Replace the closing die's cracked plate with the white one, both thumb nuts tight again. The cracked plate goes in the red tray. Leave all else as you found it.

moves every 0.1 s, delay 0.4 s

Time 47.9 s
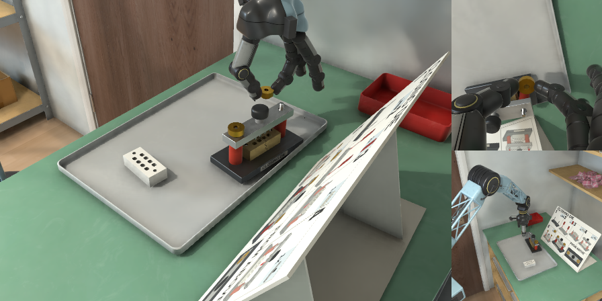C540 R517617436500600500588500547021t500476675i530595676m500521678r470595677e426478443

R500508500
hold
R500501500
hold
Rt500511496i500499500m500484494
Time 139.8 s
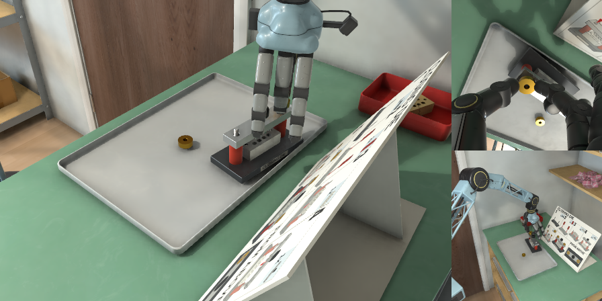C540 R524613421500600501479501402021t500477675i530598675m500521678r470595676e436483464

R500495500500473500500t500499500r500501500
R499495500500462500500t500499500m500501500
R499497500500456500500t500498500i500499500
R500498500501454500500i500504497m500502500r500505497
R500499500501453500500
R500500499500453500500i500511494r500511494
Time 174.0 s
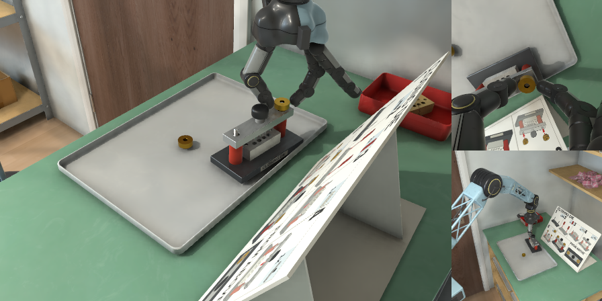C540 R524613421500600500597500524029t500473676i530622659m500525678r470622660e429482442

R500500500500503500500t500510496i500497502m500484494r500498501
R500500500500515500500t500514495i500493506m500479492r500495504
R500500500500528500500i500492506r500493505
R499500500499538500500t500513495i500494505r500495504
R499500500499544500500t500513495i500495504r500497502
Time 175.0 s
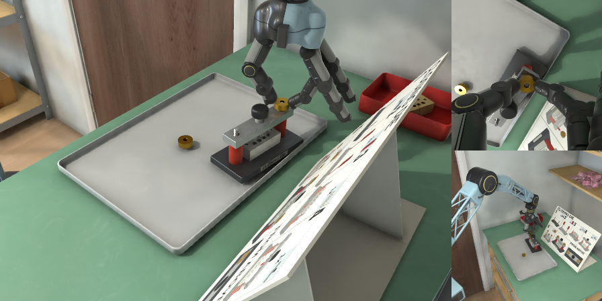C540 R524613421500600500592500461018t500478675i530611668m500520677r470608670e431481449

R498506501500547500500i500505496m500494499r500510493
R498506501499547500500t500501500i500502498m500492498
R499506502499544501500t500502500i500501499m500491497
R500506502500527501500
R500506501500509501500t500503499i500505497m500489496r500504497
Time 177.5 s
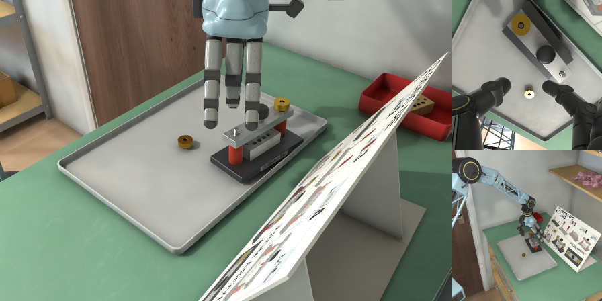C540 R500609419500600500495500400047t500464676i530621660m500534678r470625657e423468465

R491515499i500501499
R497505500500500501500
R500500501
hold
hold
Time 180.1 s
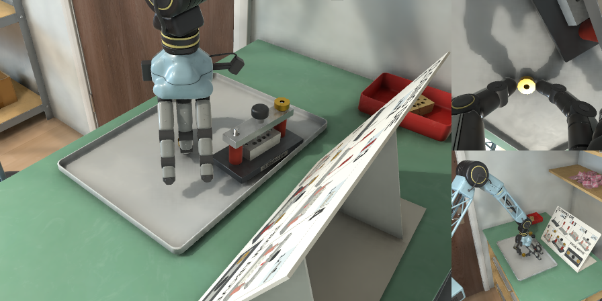C540 R481632418500600500509500400027t500473675i530625657m500523678r470624657e424471456

R499496500t500512494m500476490r500494505
R500488500t500513495i500492506m500479492r500492506
R501480499500499500500t500514495i500492506m500479492r500492506
R502471498500496500500i500492506r500492506
R504465497500492500500i500492505r500492505
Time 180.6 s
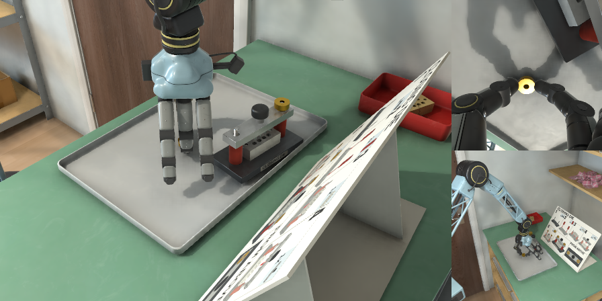C540 R481632418500600500510500400022t500475676i530623659m500521678r470624657e424471456

R509463494500483500500i500492505r500492505
R513464490500474500500i500492505r500492505
R517469485500465500500t500514495i500492505r500493504
R520475483501460501500i500492504r500494504
R522483482501458501500r500494504
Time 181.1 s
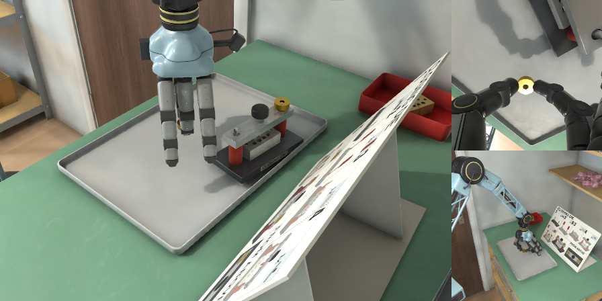C540 R482620417500600500516500401020t500476675i530611668m500519678r470612666e418464458

R522489483501457500500r500494503
R521493483501457500500i500496502r500493504
R520496483500457500500
R521501483500458499500
R519506485501461499500
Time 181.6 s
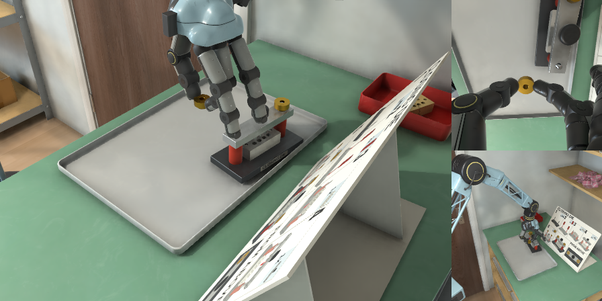C540 R491605409500600500573500431020t500476675i530599675m500519678r470602672e412462449

R514514488500472500500
R508519493500484500500
R503514499500493499500
R500504499500498499500
hold
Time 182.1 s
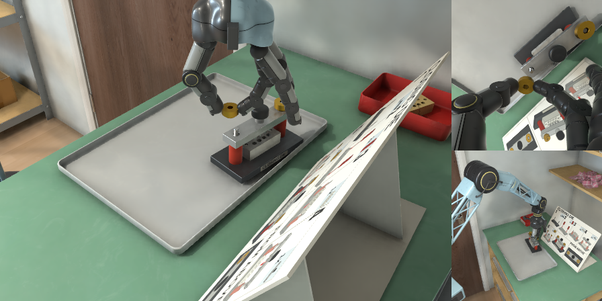C540 R502604400500600500600500504020t500476675i530595676m500519678r470596676e414469435

hold
R500500506
R499500511
R500501511
R500503507
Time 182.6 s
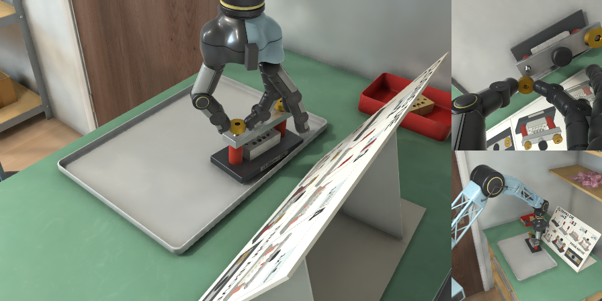C540 R504609398500600500598500519020t500476675i530595677m500519678r470595676e416473432

R500505503
R499507501
R500509500
R500510500500503500500
R500506500500520500500
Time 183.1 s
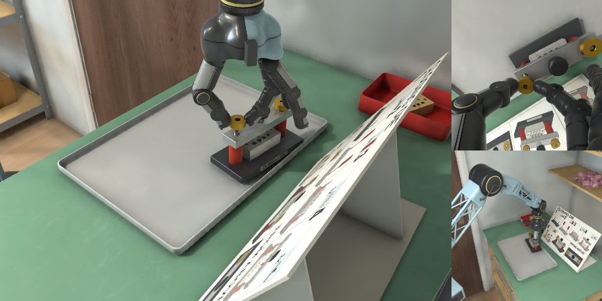C540 R504610402500600500598500519020t500476675i530595677m500519678r470595676e417472434

R501503499499539500500
R501504499499548500500
R500503499499549500500
R500503499500549500500
R500503499500550500500
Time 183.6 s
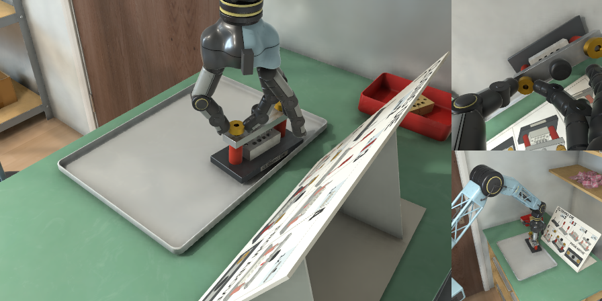C540 R504613403500600500600500507020t500476675i530595677m500519677r470595676e419474435

R499503499499550500500
R499503499499549500500
R499503500499549500500
R499503500499549500500
R500503500499549500500
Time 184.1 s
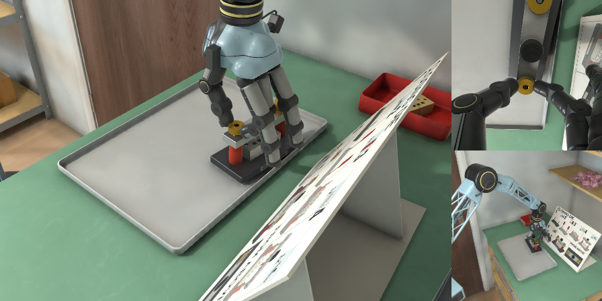C540 R504613402500600501567500426020t500476675i530595677m500519677r470595676e424474445

R500503500500539500500
R500503500500519500500
hold
hold
Rt500511497m500484495r500499500
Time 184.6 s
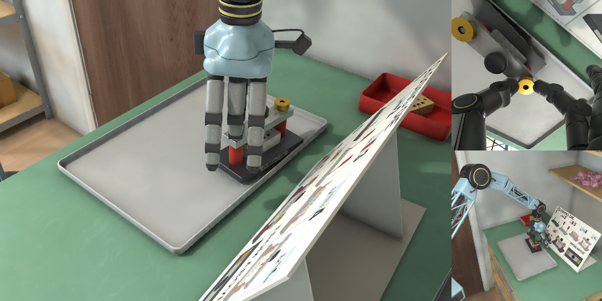C540 R504613402500600500482500402020t500476675i530595677m500519677r470595676e429476456

R500502500t500504499m500495499r500499500
R500500500500498500500t500499500m500500501r500501500
R500498500500495500500m500500499r500501500
R500497501500481501500t500499500m500500499
R500496502500466501500t500499500m500500499
R500496501501457500500t500498500m500501500
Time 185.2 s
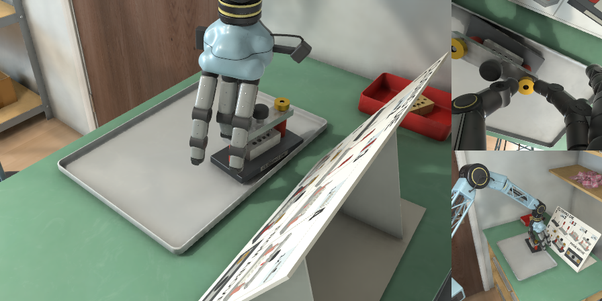C540 R504613402500600500466500406021t500476675i530595677m500520678r470594676e429476458

R500496501501453500500m500500499
R500498500501451500500t500499500
R500500500501451500500i500511494m500502500r500511494
R500500499501452500500i500517491r500517490
R500501499500452500500i500517490r500517490
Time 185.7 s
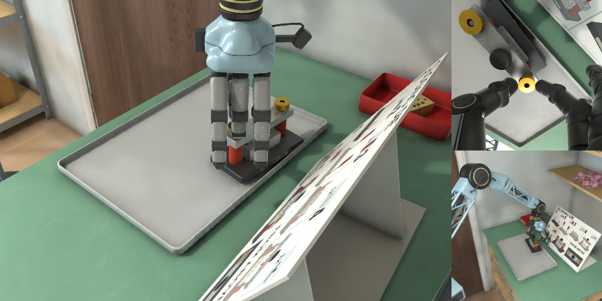C540 R504612403500600500510500401026t500474675i530595677m500523678r470596676e427474454

R500502500500451500500i500516489r500515490
R500503500501451500500i500513490m500501500r500512491
R500504500501452500500i500511492r500510492
R500503500501461500500t500499500i500507494
R500502500500480500500r500504497
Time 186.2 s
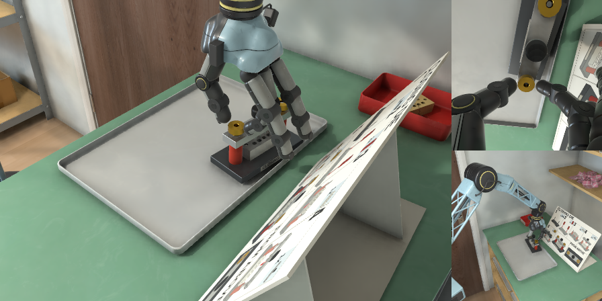C540 R504612403500600500586500448028t500473675i530609669m500525678r470610668e421473443

R500501500
hold
hold
R499500500t500502500i500501499m500497500r500500499
R499500500500501500500t500504500m500495500
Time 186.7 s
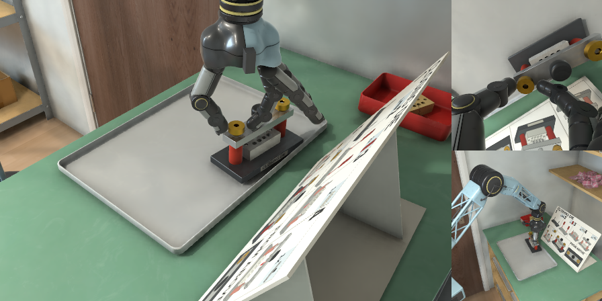C540 R504613403500600500598500519030t500472676i530623658m500525678r470623658e418473434

hold
R499500500500503500500t500504500m500495500
R499500500500514500500t500501500m500499500
R500500500500527500500t500505499i500498502m500491497r500503497
R500501500500538500500t500510496i500495505m500482493r500499500
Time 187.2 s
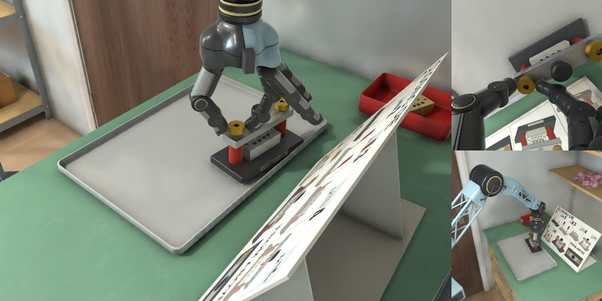C540 R504613403500600500598500518025t500474676i530624657m500522678r470621660e418473434

R500501500500545500500t500514495i500493506m500477491r500496503
R500500500500548500500i500492506r500495504
R499500500499549500500i500492506m500478491r500496503
R499500500499549500500i500492506r500497502
R499499501500548500500i500492505
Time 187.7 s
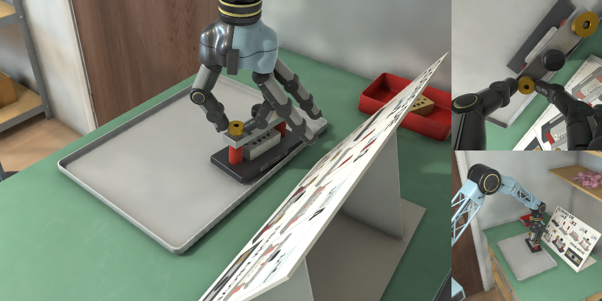C540 R504613403500600500596500473021t500476675i530622659m500521678r470616664e420473438

R499500500500548500500i500492505r500499501
R499500500499548500500i500492505
R499499501499549500500i500492505
R499499501500540500500i500492505
R500499501500520500500i500492504
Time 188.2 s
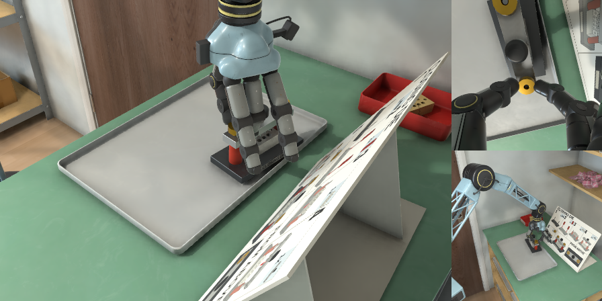C540 R504613402500600501537500407021t500476675i530610668m500520678r470607671e425474449

hold
hold
Rt500510496i500498501m500482493
R499499501500497500500t500504499i500501500m500493498
R499496501500486501500t500499500m500501500
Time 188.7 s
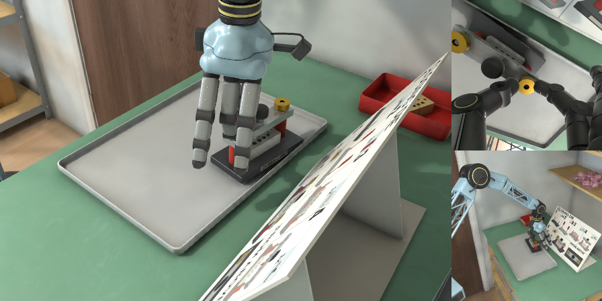C540 R504614402500600500473500404021t500476675i530598675m500520678r470608670e429476457

R499494501500472501500
R500495500501461500500t500498500
R500496500501454500500m500500499
R500498499501452500500t500497500m500501499
R500500500501452500500t500499500
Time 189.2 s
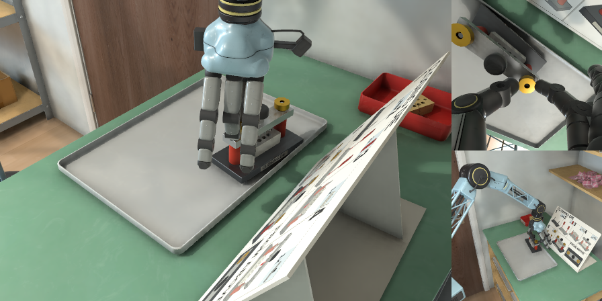C540 R503613403499600500488500401023t500476675i530598675m500523679r470608670e428475457

R500501500501451500500t500499500i500505497m500502500r500503498
R500501500500451500500t500499500i500515491r500509493
R500501500500452500500i500520487r500512491
R500502500501452500500m500501500
R500504499501452500500i500513490
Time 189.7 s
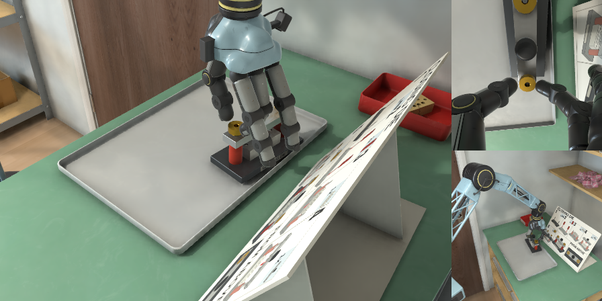C540 R503612403500600500568500427027t500474675i530598675m500524677r470608670e423473447

R500504499501461500500i500509493r500505496
R500502500500480500500r500505495
R500500501500495500500i500503497
Ri500501499r500504496
hold
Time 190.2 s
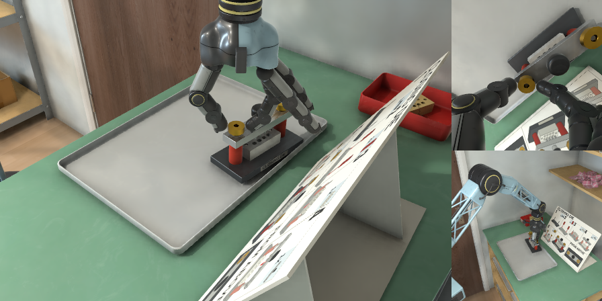C540 R503613402500600500600500508029t500473675i530619661m500525678r470620662e419473436

Rt500502500m500498500
Rt500504500m500496500
R499501499500501500500
Rt500499500m500496500
R500500500500507500500t500501500i500499501m500497499r500504496
R500501500500519500500t500507498i500494505m500488496r500501499
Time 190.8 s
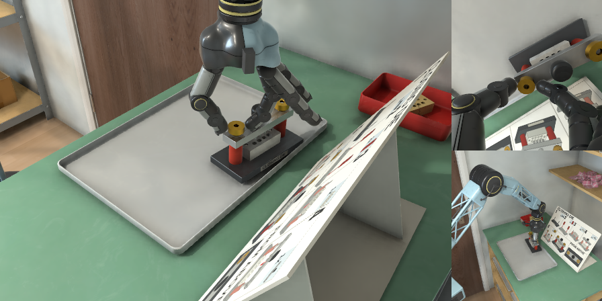C540 R503613403500600500598500518028t500473675i530625657m500524678r470620661e418473434

R500501500500531500500t500513496i500493506m500481493r500497502
R500500500500541500500t500513495i500493506m500480492r500494505
R499500500499547500500t500513495i500492506m500480492r500493505
R499500500499548500500i500492506m500480492r500495503
R499499500499548500500i500492506r500496503
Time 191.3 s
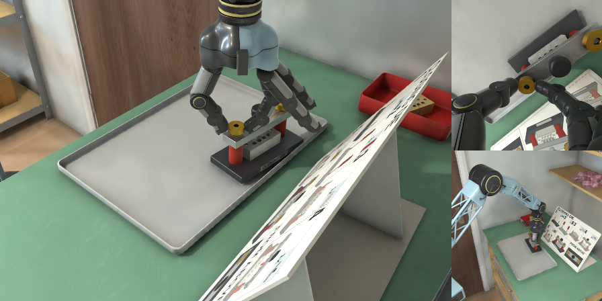C540 R503613403500600500600500498022t500476675i530622659m500521677r470619662e419473435

R499499500500549500500i500492505r500494504
R499500500500549500500i500492505r500493504
R499500500499549500500i500493504r500497502
R499499500499548500500i500493504r500498501
R499499500499547500500i500494503r500497501
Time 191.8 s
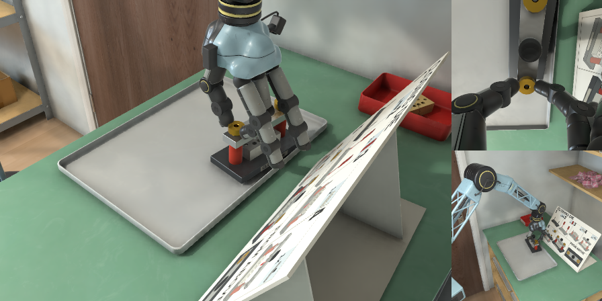C540 R503614403500600500562500422020t500477675i530611668m500521677r470610669e423474446

R499499500500532500500i500495502r500498501
R499499500500512500500i500496502r500497501
Ri500496502r500496502
hold
Rt500511497m500483494
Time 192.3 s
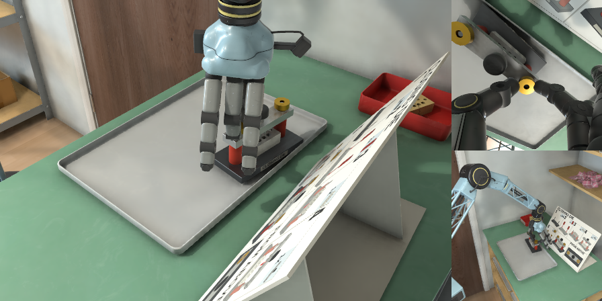C540 R504614402500600500478500402020t500477675i530600674m500521677r470602673e428475456

Rt500505499i500500499m500493498r500501500
R499499501500498500500t500499500i500502499m500500501r500502499
R500497501500488500500m500501500
R500495500500475501500r500501499
R499495500500463501500t500499500m500500499
R500496500501455500500
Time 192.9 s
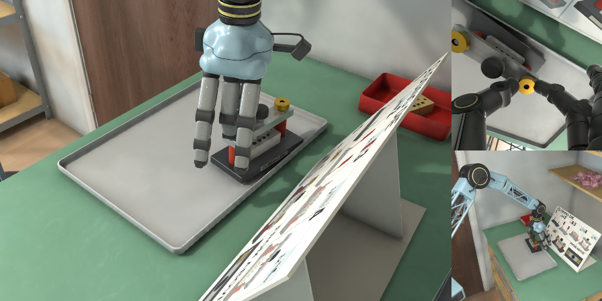C540 R503614402500600500473500404021t500476675i530595676m500521677r470599675e429476458

R500498500501452500500m500500499
R500499500501452500500i500503498r500503498
R500500501501452500500t500498500i500514492m500502500r500513492
R500500500501451500500i500516490m500502501r500516490
R500501499501451500500i500516490r500514490
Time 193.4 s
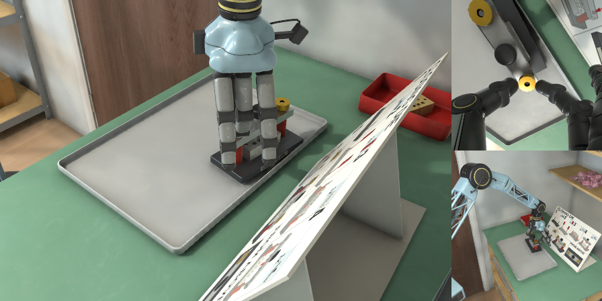C540 R503612403500600500525500403025t500475675i530598675m500523678r470601674e426474452

R500503500501452500500i500513491m500501501r500510492
R500504500500452500500t500499500i500510492m500501500r500508494
R500504500500457500500i500507494r500506495
R500502500501476500500r500504497
hold
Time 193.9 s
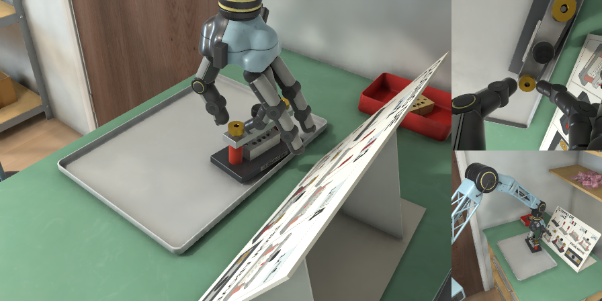C540 R503612403500600500592500462028t500473675i530613666m500525678r470615665e420473441

R500500500500500500500
Ri500501499
Rt500502500m500498500
Rt500504500m500496500
R500500500500501500500r500500499
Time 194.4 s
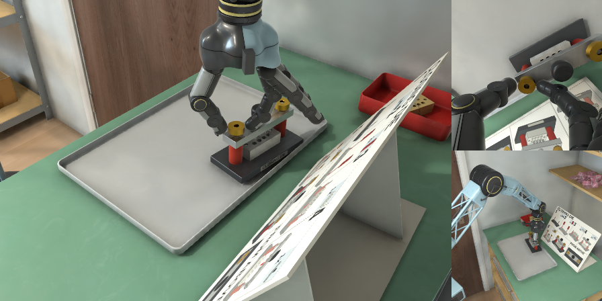C540 R503613403500600500598500519030t500472676i530624658m500525678r470624657e418473434

Rt500504500m500496500
R500500500500505500500t500501500m500498500r500501499
R500501500500517500500t500506498i500496503m500490497r500497502
R500501500500529500500t500511496i500493506m500482493r500495505
R500501500499539500500t500514495i500493506m500479491r500493506
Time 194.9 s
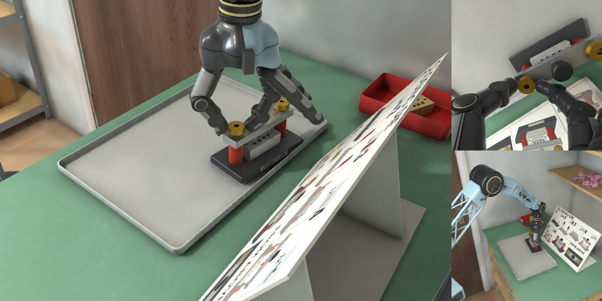C540 R503613403500600500598500518025t500475676i530624657m500523678r470623658e418474434

R500500500499546500500i500492506m500480492r500492506
R499500500499549500500t500514495i500492506m500479492r500492506
R499500500500549500500i500492506r500492506
R499500500500548500500i500492505r500492505
R500500500499548500500i500492505r500492505
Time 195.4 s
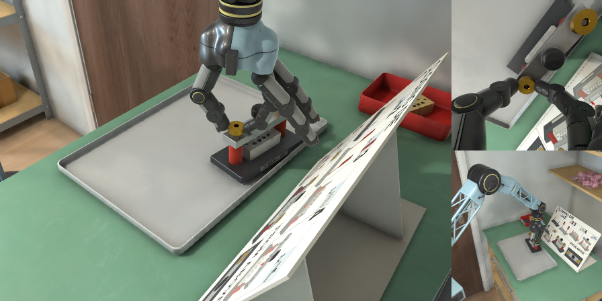C540 R503614403500600500595500470021t500476675i530618662m500521677r470619662e420473439

R500500500499548500500i500492505r500492505
R500500500499549500500i500492505r500492505
R499500500499549500500i500492504r500492505
R499499500499535500500
R500499500500515500500
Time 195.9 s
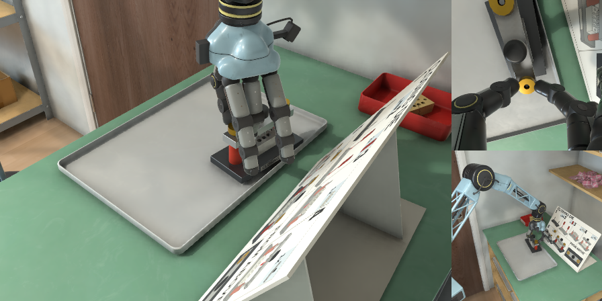C540 R504614403500600500533500406021t500477675i530606670m500521677r470607670e425474449

R500500500500503500500i500497501
hold
Rt500512496m500480493
Rt500506498i500500501m500490497
R499499500t500499500i500501500m500499500
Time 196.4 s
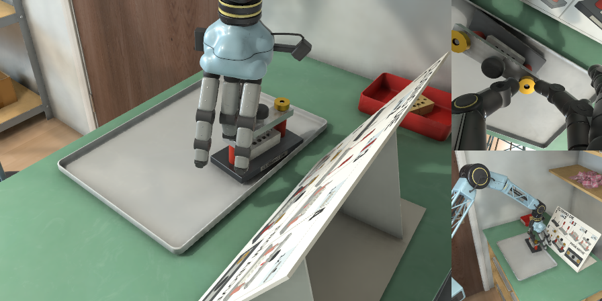C540 R504614402500600501473500404021t500477675i530597675m500521677r470598675e429476457

R499498500500491500500m500501500
R500495500500478500500t500499500
R500495500500466500500i500501499m500500499
R500496500501457500500t500498500m500501500
R500498500501452500500t500499500m500501500
R500499500500451500500m500501500
